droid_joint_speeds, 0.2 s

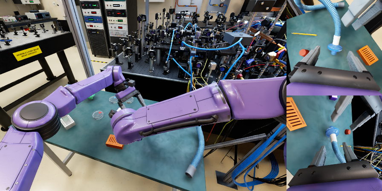R joints 136 5 64 111 -66 -87 -127, 470 13 859, 63 -17 -76, 72 -23 65, 54. L joints 102 16 71 49 112 112 -147, 573 50 840, -40 -51 -77, -67 73 -14, 88. Torso joints 551. Base. Camera 137 2 1280, 79 2 -62, 3 -100 0

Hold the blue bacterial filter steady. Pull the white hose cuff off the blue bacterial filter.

[0.00, -0.01, -0.01, -0.02, 0.03, -0.02, -0.06, 0.43, -0.01, -0.07, -0.04, -0.10, -0.04, 0.11, -0.13, 0.06, 0.000, 0.000, 0.000, 0.00]
